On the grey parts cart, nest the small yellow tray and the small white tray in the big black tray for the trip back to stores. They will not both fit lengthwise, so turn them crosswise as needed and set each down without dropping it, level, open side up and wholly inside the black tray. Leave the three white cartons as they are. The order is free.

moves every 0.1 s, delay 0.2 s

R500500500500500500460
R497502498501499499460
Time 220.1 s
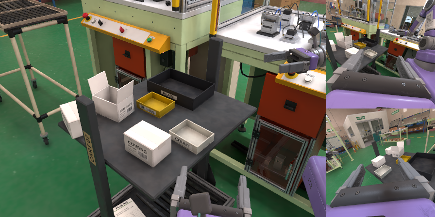C534 R589601462401507485485508599094e641533431 L522600338521507597598501479094e565546275

R492504496502498497460
R483508491503495494500
R473514486505493491460
R467519483507491489460
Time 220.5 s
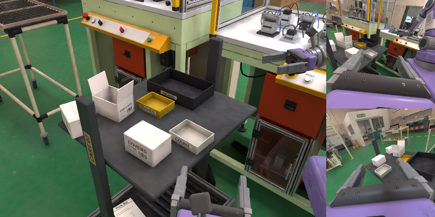C534 R586603460403512481482506598077e640533431 L522600338521507598598501479094e565546275

R465521481508490488473
R465522481508489487500
R465522481508490487500
R466523482508490487500
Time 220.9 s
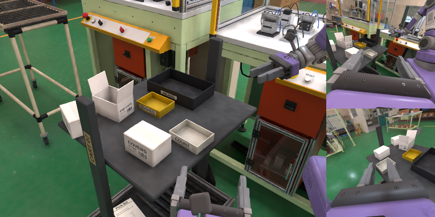C534 R573610453409529471470500595036e637532430 L522600338521507598598501479094e565546275

R467524482508490487500
R468526482508490487500
R468527482508490487500
R469528483509489487500
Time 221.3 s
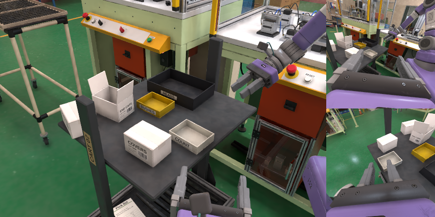C534 R558621445422549462455497589036e633532431 L522600338521507598598501479094e565546275

R471529484509489487500
R474532484508490487500
R477534485508491488500
R481533487507491489500
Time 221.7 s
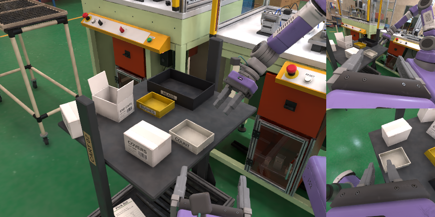C534 R544634437440568458440496580036e626537438 L522600338521507598598501479094e565546275

R486531490506492490500
R492524493505494492500
R497516496504496495500
R499508499
